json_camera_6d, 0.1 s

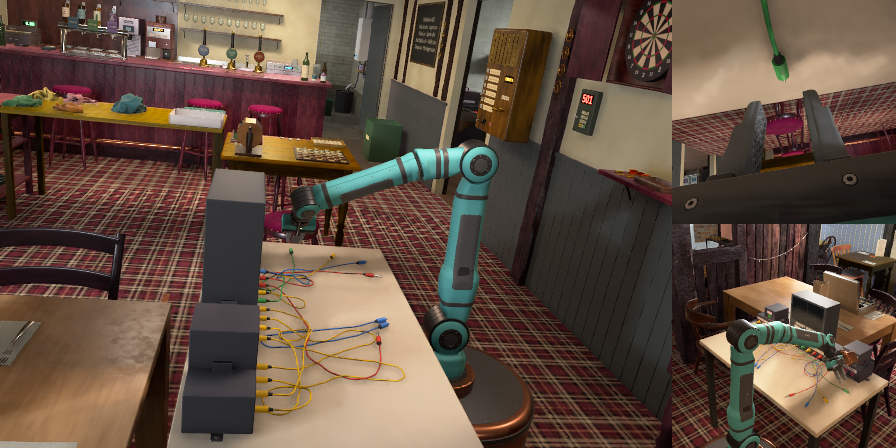R -146 50 1985, -22 53 82, -97 -5 -23, 31. Camera 767, 12 -94 -32
{"arm": {"position": [-0.146, 0.050, 1.985], "rotation": [0.082, 0.849, -0.522, -0.973, -0.046, -0.228], "gripper": 0.031}}

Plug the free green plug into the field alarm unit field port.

{"arm": {"position": [-0.151, 0.063, 2.002], "rotation": [0.040, 0.906, -0.422, -0.977, -0.054, -0.208], "gripper": 0.031}}
